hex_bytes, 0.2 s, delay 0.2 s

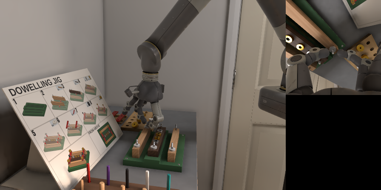R 20 320 877, -4 100 7, -54 -8 84, 20, tips 0 -23 158, 30 123 158, 0 20 161, -30 124 158. Base. Camera 1243, 0 23 97, 100 -2 0

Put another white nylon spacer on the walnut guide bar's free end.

71B9247707BF83465EDE0800800800800800800800800800800800800800800800
